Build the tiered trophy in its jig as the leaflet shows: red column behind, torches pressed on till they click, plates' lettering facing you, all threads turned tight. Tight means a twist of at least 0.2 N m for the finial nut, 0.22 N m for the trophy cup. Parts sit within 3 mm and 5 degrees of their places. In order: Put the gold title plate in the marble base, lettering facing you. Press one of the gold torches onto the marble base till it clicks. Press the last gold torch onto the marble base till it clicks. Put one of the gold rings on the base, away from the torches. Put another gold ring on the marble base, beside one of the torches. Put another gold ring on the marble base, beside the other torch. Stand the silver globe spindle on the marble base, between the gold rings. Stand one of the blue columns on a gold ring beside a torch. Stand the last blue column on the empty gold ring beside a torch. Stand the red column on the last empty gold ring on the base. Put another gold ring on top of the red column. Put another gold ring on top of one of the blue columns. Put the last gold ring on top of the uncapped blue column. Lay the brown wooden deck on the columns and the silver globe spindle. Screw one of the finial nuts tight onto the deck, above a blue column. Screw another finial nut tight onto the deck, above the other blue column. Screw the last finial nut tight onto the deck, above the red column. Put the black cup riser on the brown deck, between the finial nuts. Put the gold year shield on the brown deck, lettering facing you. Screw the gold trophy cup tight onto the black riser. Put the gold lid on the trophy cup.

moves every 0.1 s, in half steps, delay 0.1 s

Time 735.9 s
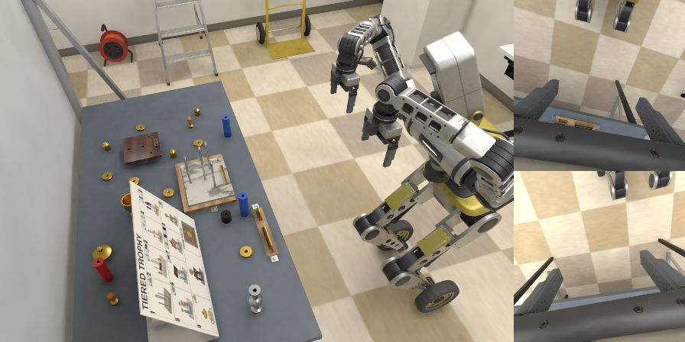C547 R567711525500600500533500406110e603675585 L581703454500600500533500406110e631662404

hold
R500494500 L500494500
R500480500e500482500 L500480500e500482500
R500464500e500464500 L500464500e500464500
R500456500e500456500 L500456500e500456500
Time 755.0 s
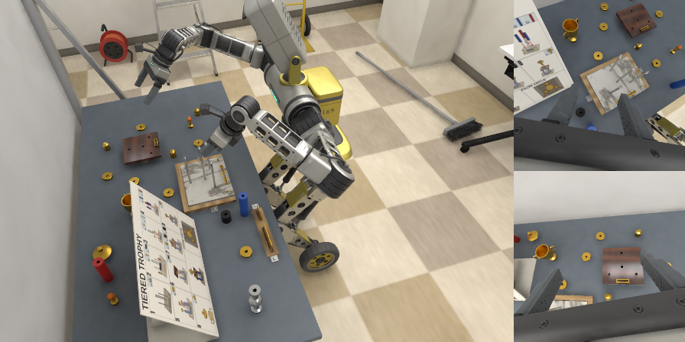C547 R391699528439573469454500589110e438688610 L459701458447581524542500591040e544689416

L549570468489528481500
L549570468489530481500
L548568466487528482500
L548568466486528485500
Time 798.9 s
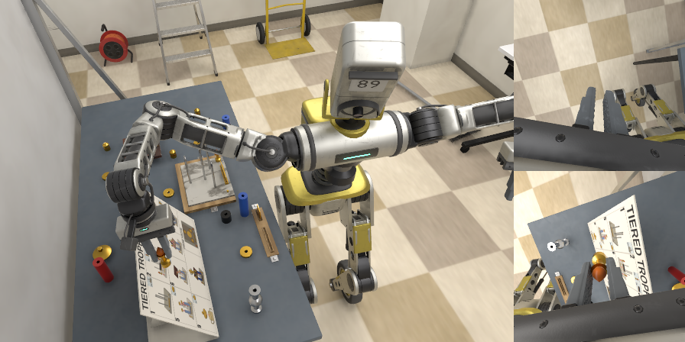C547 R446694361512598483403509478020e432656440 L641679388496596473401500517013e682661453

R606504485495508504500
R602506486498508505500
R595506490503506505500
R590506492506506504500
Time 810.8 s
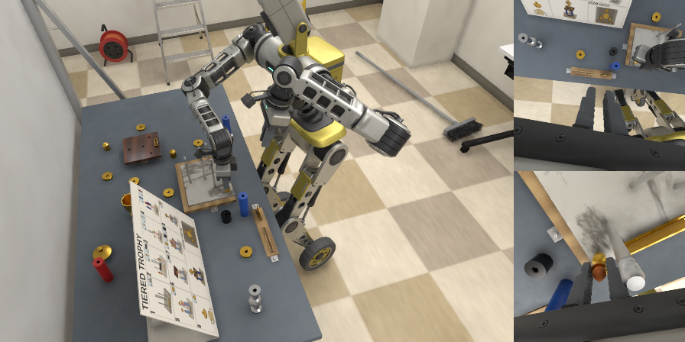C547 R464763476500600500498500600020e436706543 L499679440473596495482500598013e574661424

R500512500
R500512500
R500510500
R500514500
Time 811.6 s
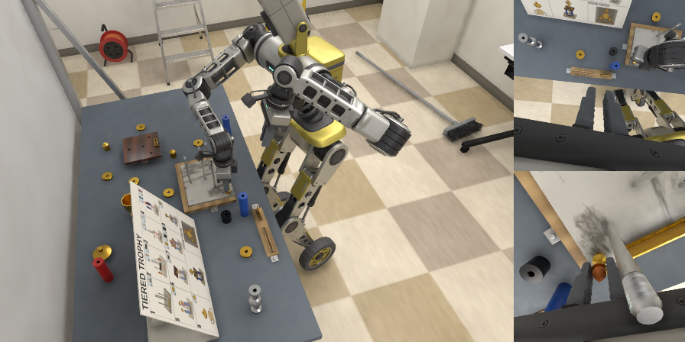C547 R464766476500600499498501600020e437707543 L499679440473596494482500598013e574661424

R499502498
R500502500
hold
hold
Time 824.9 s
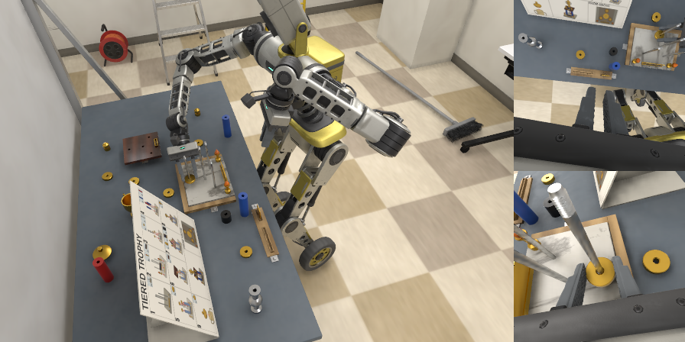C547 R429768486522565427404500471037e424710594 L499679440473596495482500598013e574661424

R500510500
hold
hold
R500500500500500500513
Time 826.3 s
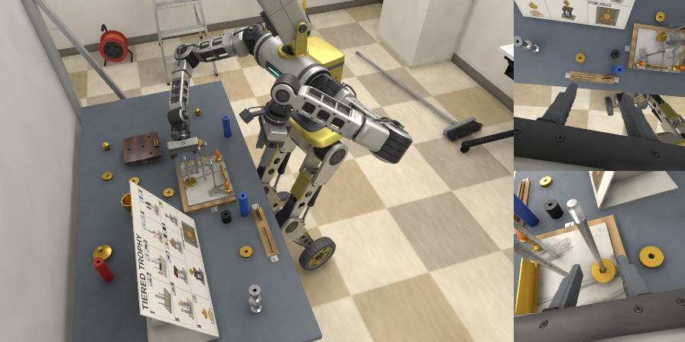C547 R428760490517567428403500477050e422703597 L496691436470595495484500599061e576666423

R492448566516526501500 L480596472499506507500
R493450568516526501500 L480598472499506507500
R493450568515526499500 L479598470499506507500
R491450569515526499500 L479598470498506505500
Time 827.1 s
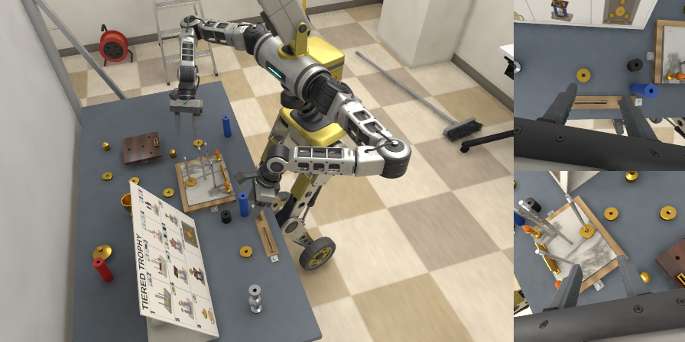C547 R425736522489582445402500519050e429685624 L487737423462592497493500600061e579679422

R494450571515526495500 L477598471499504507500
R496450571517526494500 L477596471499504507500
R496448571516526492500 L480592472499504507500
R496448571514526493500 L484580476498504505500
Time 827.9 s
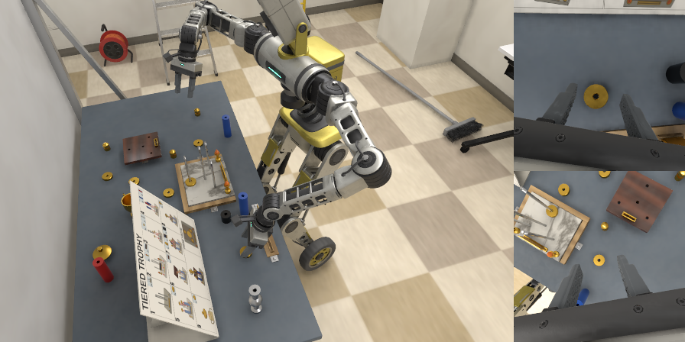C547 R423715551480593468416500554050e439679638 L481768415457590499498500600061e568683419

R500462551509518491500
R499474534507512492500 L500500500
R499484521505508496500
R500494509504504498500
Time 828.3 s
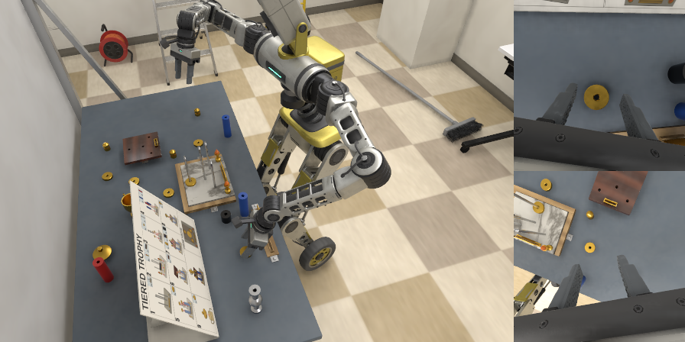C547 R422707561481595477423500564050e443678641 L480769415456590499498500600061e567683419

R499498503
hold
hold
L500512500
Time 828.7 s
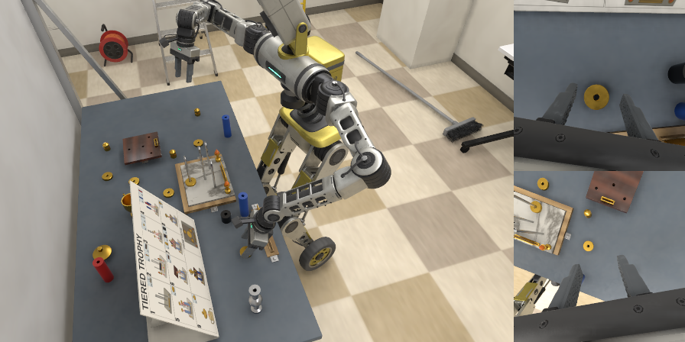C547 R422707561481596478424500565050e443678641 L481769415456590499498500600061e567683419

L499526498
L501530497499500498500
L502526499
L501520502
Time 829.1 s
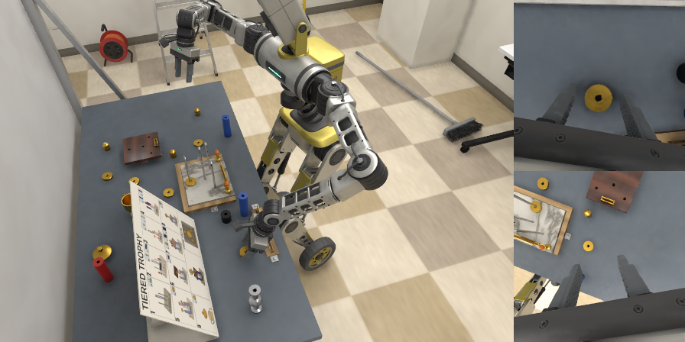C547 R422707561481596478424500565050e443678641 L481774414457590499498500600061e565685418

L499512498
L499506498
hold
hold
L500500500500500500460
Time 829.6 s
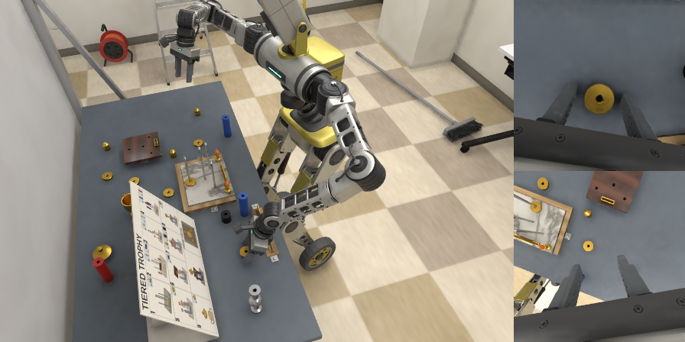C547 R422707561481596478424500564050e443678641 L481776414457590499498500600061e564685418

L500500500500500500460
L500500500500500500460
hold
hold
hold
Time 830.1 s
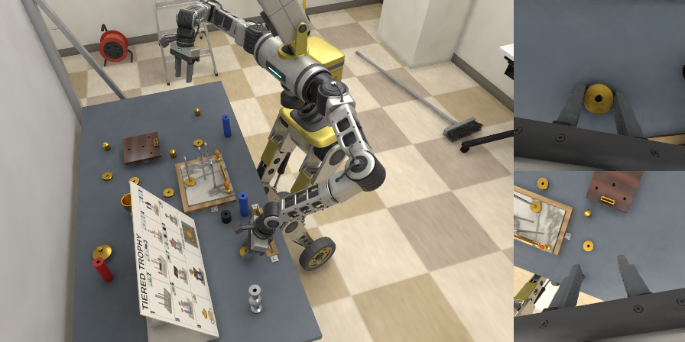C547 R422707561481596478424500565050e443678641 L481776414457590499498500600040e564685418

L500478500
L498454505
L486442527
L475440554
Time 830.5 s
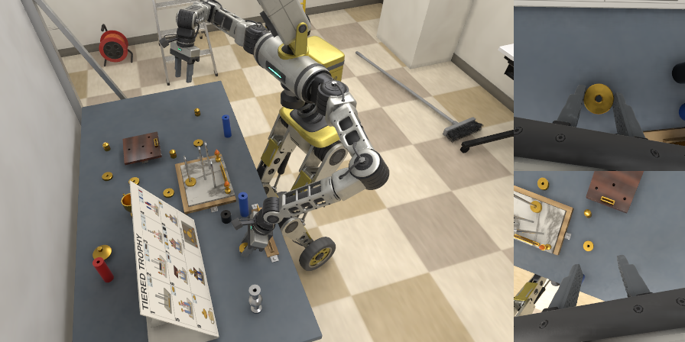C547 R422707561481596478424500564050e443678641 L480770416457590499497500600040e566684418

L468444571
L463450580e470484497
L460452583e459480493
L462452583e451482495
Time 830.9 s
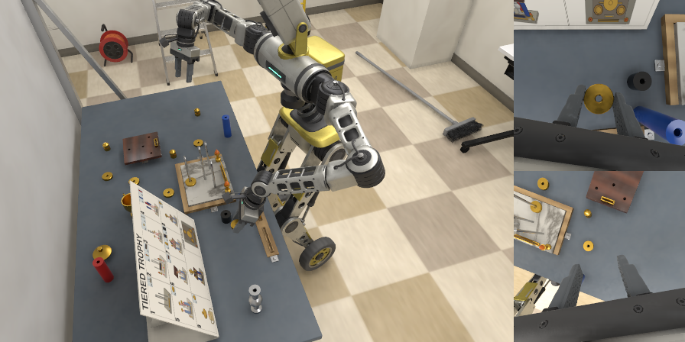C547 R422707561481596478424500565050e443678641 L472756434456590499498500600040e561680417

L463454584e445482496
L463452584e437478499
Re504494503 L460452583e428476503
L462454583e422476509
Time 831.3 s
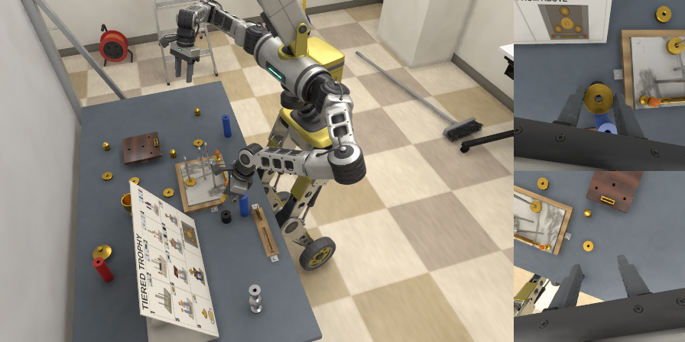C547 R422707561481596478424500565050e443678641 L464746452457590499498500600040e547676417

L463452584e418472515
L463454584e418472519
L462452583e417470526
L463456580e420470532
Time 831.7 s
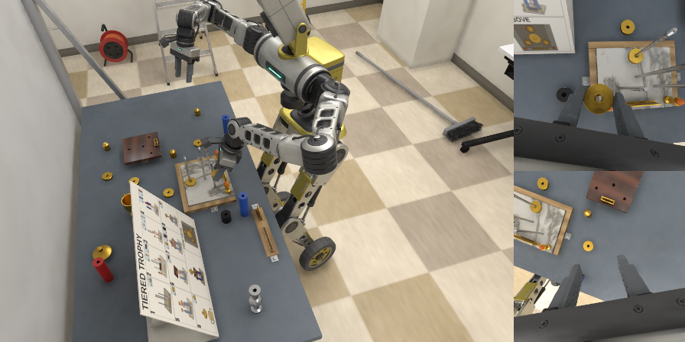C547 R422707561481596478424500565050e443677641 L456737468457590499498500600040e533671420

L469476566
L478498546
L490512525
L497514508
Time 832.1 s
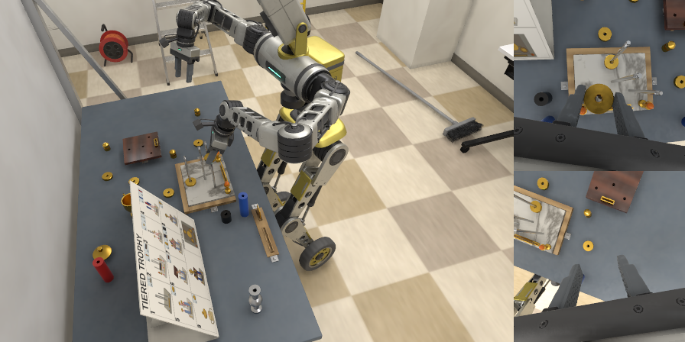C547 R422707561481596478424500565050e443677641 L450733481457590499498500600040e519667426

L500510500
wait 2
L500500500
hold
L500504500
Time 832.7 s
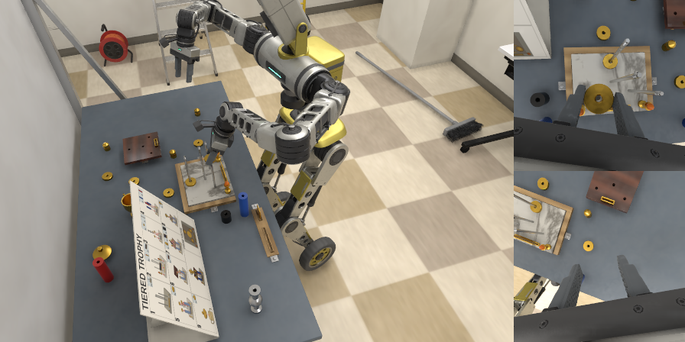C547 R422707561481596478424500564050e443677641 L450734482457590499498500600040e517668427

L500510500
L500512500
L500510500
L500510500
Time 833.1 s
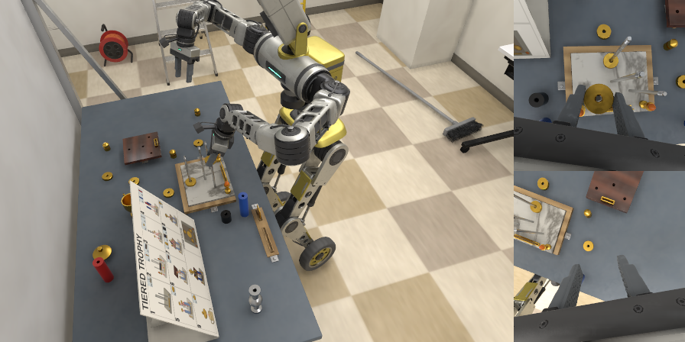C547 R422707561481596478424500565050e443677641 L450736482457590499498500600040e517669427

L500512500
L500512500
L500510500
L500508500
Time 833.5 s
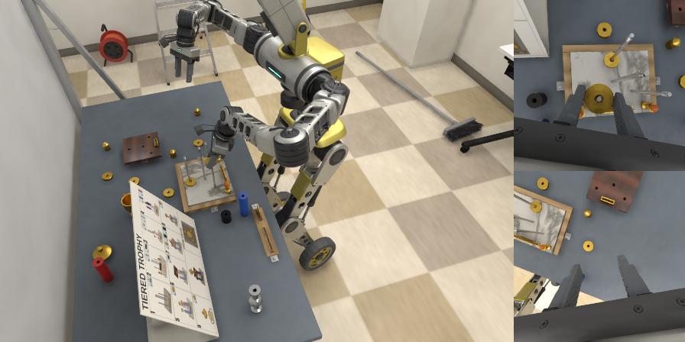C547 R422707561481596478424500565050e443677641 L450739482457590499498500600040e517671426

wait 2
L500500500
hold
L500510500
L500534500
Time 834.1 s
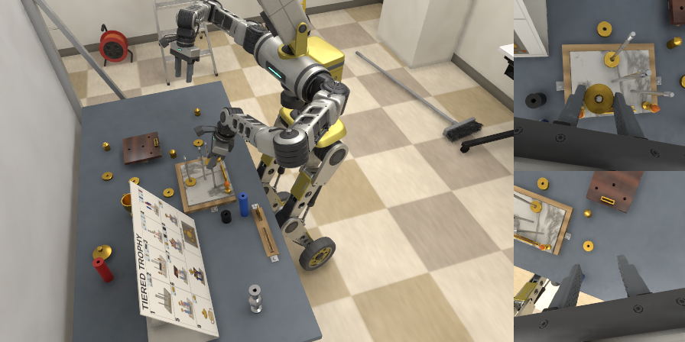C547 R422707561481596478424500565050e443677641 L450740482457590499498500600040e516671426

L500556500e488526503
L500570500
L500576500
L502578499
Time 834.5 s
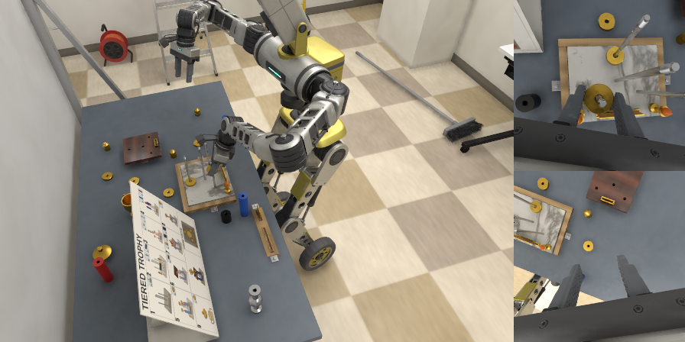C547 R422707561481596478424500565050e443677641 L450751482457590499498500600040e514677427

L502572499
L500564500e492534506
L500548500
L500530500
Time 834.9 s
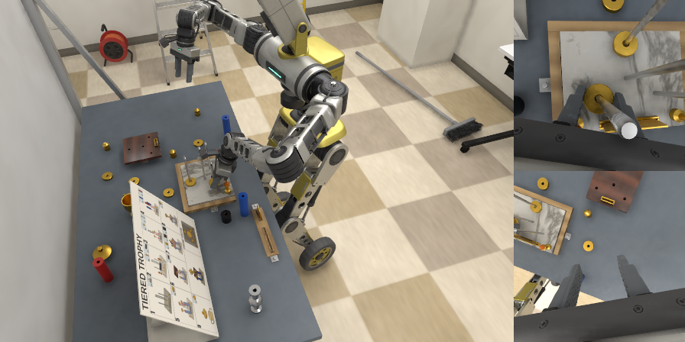C547 R422707561481596478424500564050e443677641 L450767481457590499498500600040e512687428

L501518502
hold
hold
L500502500500500500510
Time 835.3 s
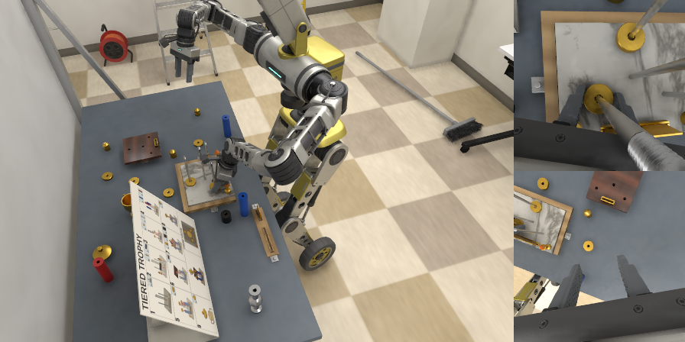C547 R422707561481596478424500564050e443677641 L450771482457590499498500600040e512690429

hold
hold
hold
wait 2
R502524495498498501511 L500476500
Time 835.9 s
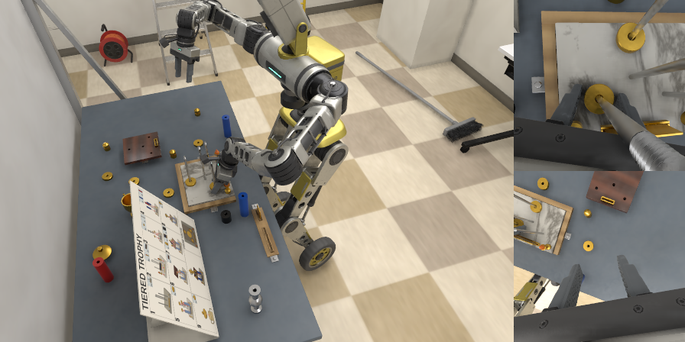C547 R422707561481596478424500565050e443677641 L450771482456590499498500600049e512690429

R505552487496494502500 L500450500
R507576479495492504500 L500428500
R508592474494490505500 L500416500e508446494
R509602473494490505500 L497412499e509440496
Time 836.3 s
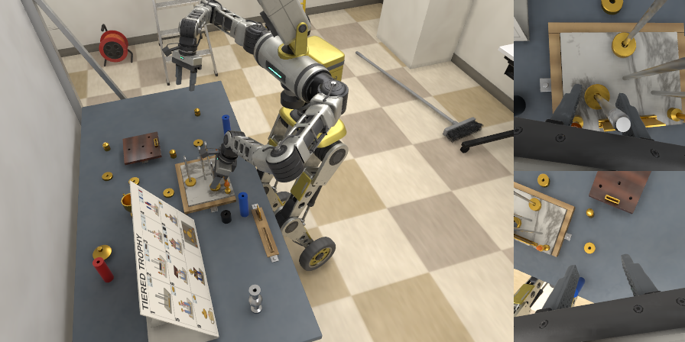C547 R423717558480595475421500562061e444679642 L451762482456590499498500600050e513685428

R511604472494490505500 L498412501e512440497
R510604471493488503500 L500410500
R509604469491488504500 L500410500
R508604472491490504500 L500412500
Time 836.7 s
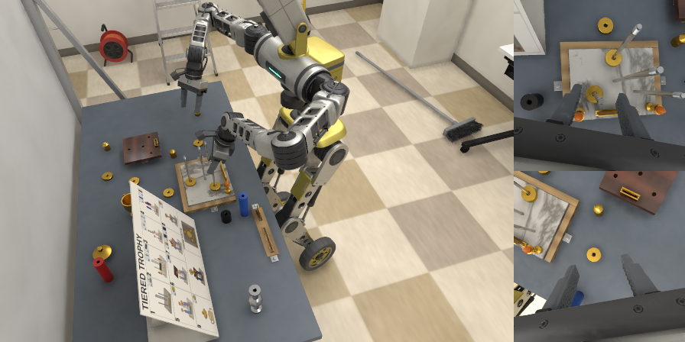C547 R425742551480593468416500554061e441684640 L450739481456590499498500600050e517669427

R509602473494490505500 L500412500
R507588479495492504500 L501412497e518450505
R506570484495494503500 L505412493
R503548492 L524418480501496497500
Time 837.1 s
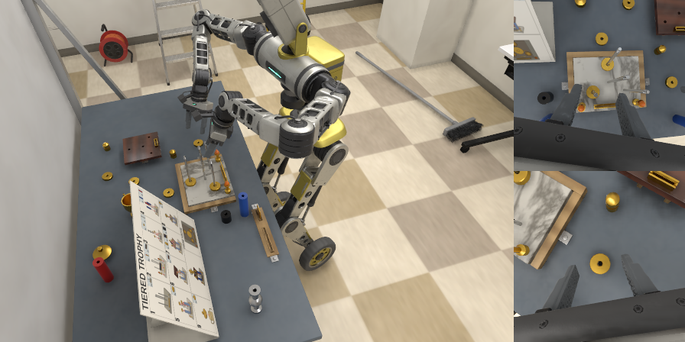C547 R427763546479590463413500548061e436690634 L451720481456590499498500600050e521659427

R502530499 L542432462500494496500
R500512500 L563456446499492494500
L577480434501490493500
L581496428501488493500
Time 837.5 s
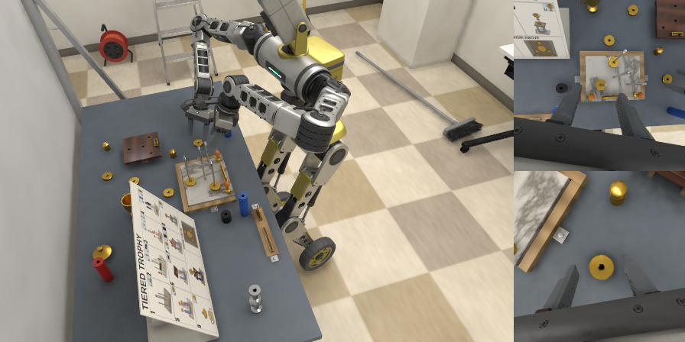C547 R427768546479590461412500548061e436691633 L462707472460591497493500600050e538658422

L583500427500488491500e603524484
L582502430500488491500e604530490
L580502431500488491500e600536496
L578502431500490491500e595540503
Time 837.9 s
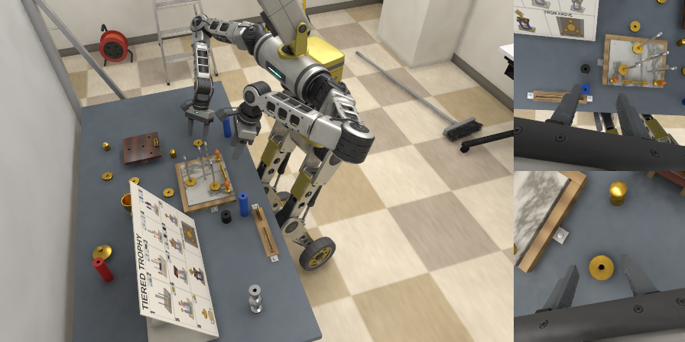C547 R427768546479590461412500548061e436691633 L477706458464593495485500599050e555663419

L574502433501490493500e587544511
L565504442501490493500e571538515
L553502453499492494500
L535502467500494496500
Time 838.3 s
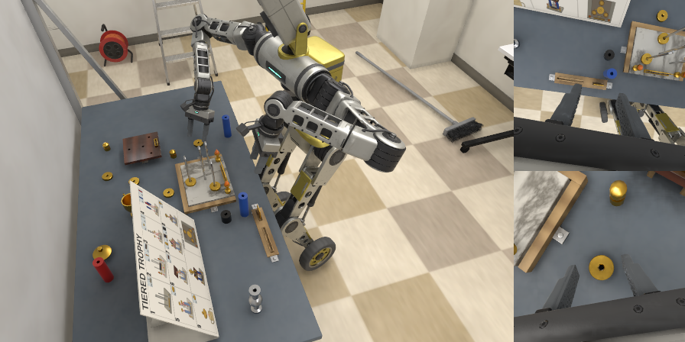C547 R428768546479590461412500548061e436691633 L495707443470595493477500597050e578673422

L522502481
L511502490
hold
hold
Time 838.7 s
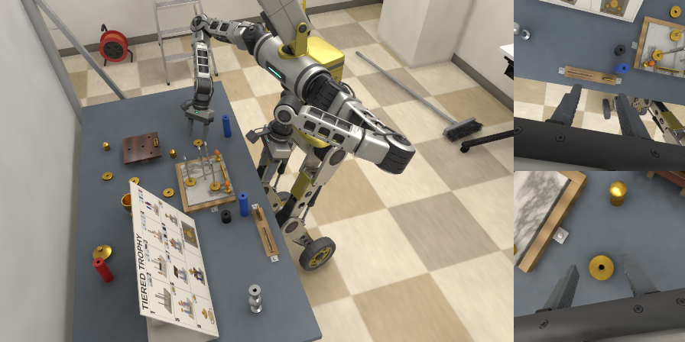C547 R427768546479590461412500548061e436691633 L499707439471595493475500597050e581675423

hold
R500514500
R502526499
R502530499
R500526500
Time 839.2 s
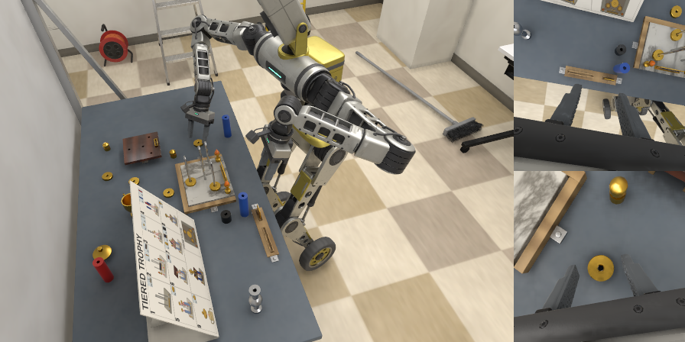C547 R427771546479590462412500548061e435692632 L499707439471596493475500597050e581675423

R500522500e494504492
R500514500e494500492
hold
R500502500
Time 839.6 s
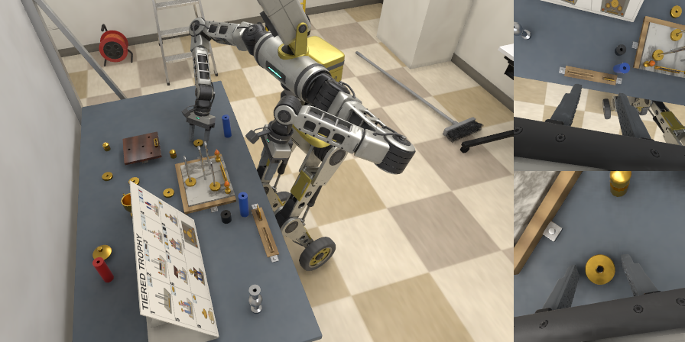C547 R427776545479590462412500548061e434694631 L499707439471596493475500597050e581675423

hold
R500502500500500500460
R500502500500500500460
R500502500500500500460
R500502500500500500490
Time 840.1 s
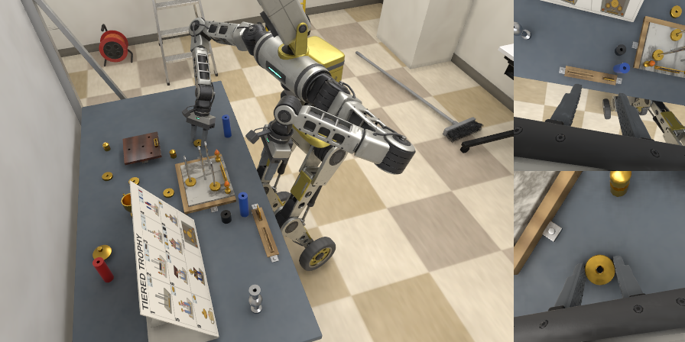C547 R428776545479590461412500548039e434694631 L499707439471596493475500597050e581675423

R500502500500500500490
R500502500500500500490
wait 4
R500476500
R501450497
R506424484500506500500
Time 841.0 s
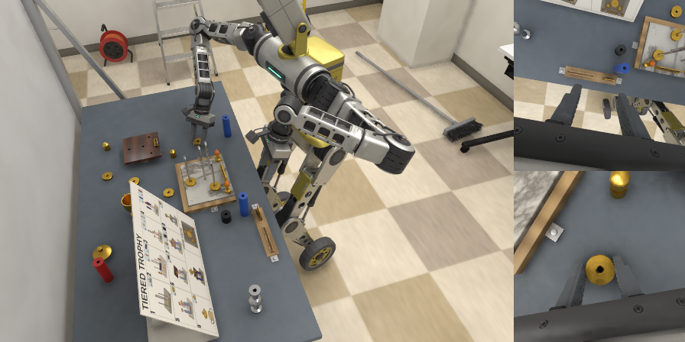C547 R428771545479590461412500548039e435692632 L499707439471596493475500597050e581675423

R512412470500512500500
R517408456500516500500
R520408448500518500500e460478444
R522410445502520499500e452476428
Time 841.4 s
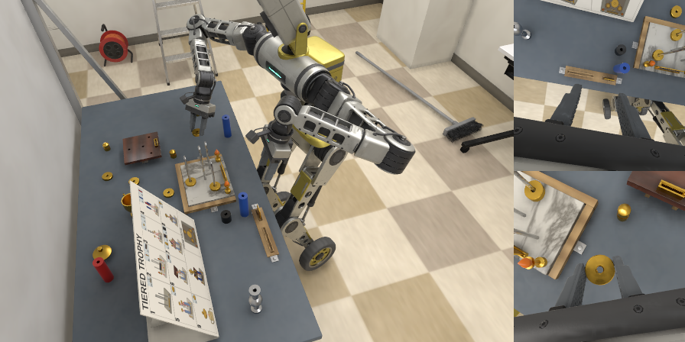C547 R430753538475590463417500556039e432689629 L499707439471596493475500597050e581675423

R521414443502520499500e454478413 L500500500
R524422435500524500500e453472394
R527430427498528501500
R533454416500530500500
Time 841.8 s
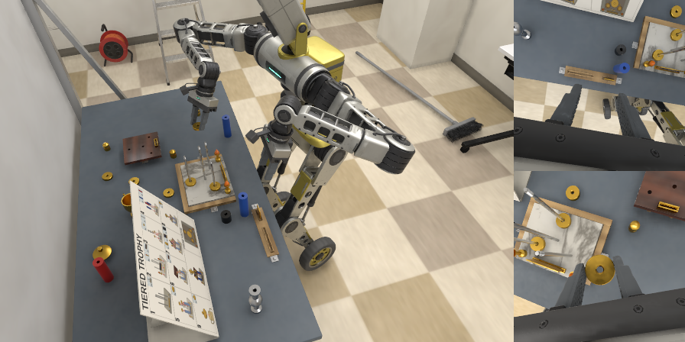C547 R436733523469590469430500571039e420682603 L499707439471596493475500597050e580675423

R536480409500532500500
R532498423500528500500
R524510444498520501500
R513518472498512501500
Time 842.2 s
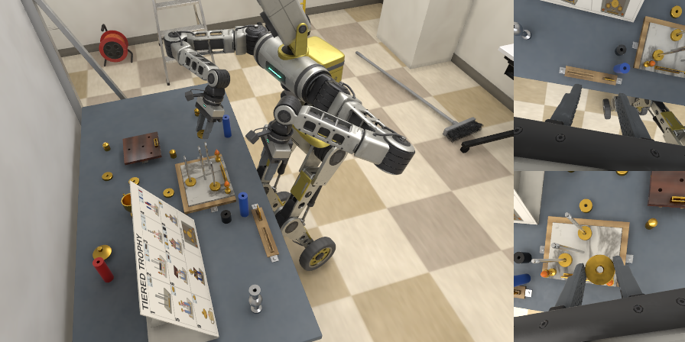C547 R443732506463590477446500584039e419682576 L499707439471596493475500597050e580675423

R505520491
R501512497
hold
hold
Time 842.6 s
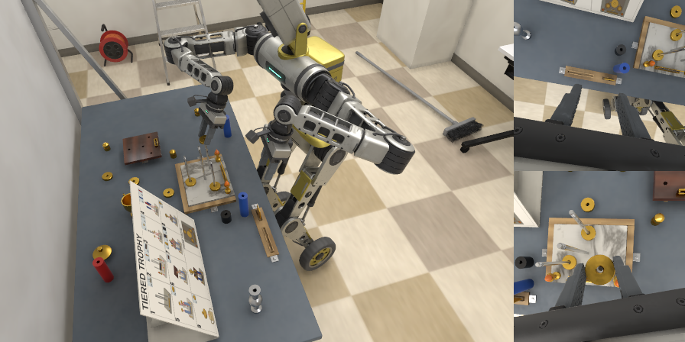C547 R444734505462590477448500585039e419683573 L499707439471596493475500597050e580675423

hold
R500502500
R500506500
R500510500
R500512500
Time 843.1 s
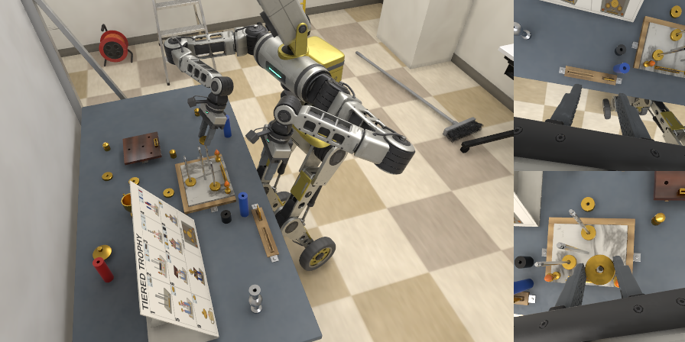C547 R444735505462590477448500585039e419684573 L499707439471596493475500597050e581675423

R500512500
R500512500
R500512500
R500510500
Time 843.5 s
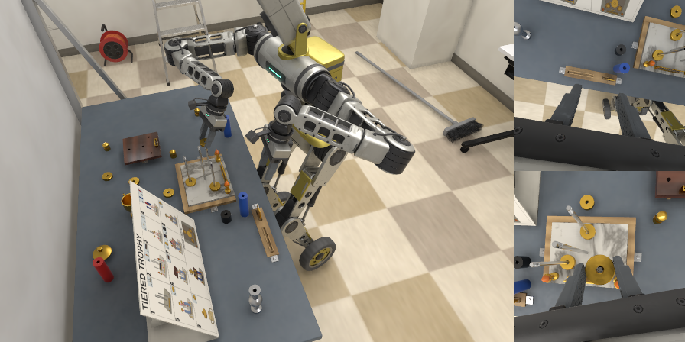C547 R444738505462590477448500585039e419685573 L499707439471596493475500597050e580675423

R500510500
R500508500
hold
hold
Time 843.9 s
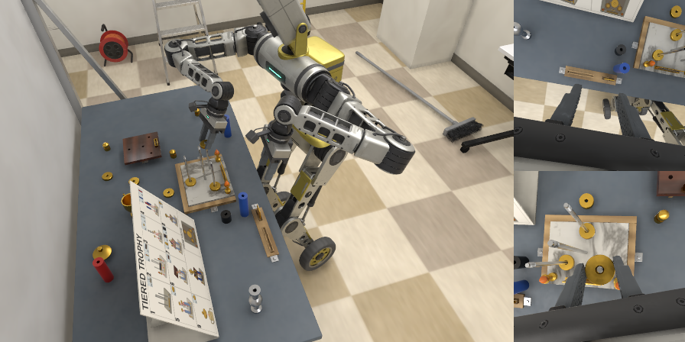C547 R444740505462590477448500585039e419686573 L499707439471596493475500597050e580675423

R500524500e500504500
R500548500
R500566500
R501574502
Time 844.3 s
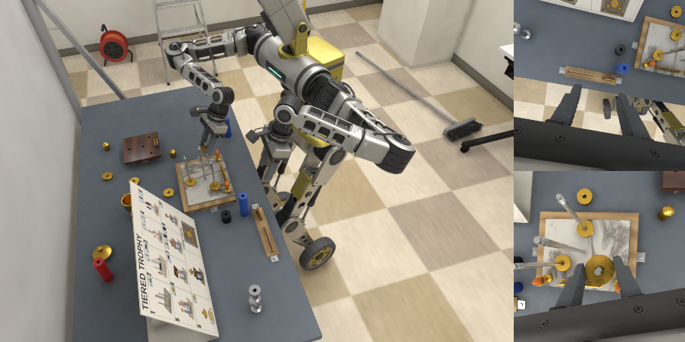C547 R444749505462590477448500585039e419690573 L499707439471596493475500597050e581675423

R501578502
R500576500
R500568500
R500554500e507526497
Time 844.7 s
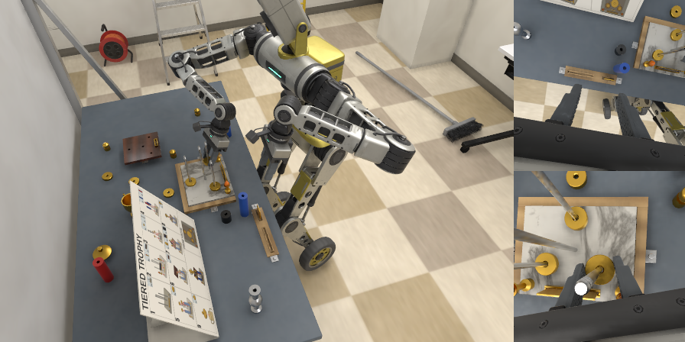C547 R443764505462590477448500585039e421698573 L499707439471596493475500597050e581675423

R500538500e505514496
R500522500
R500510500
hold
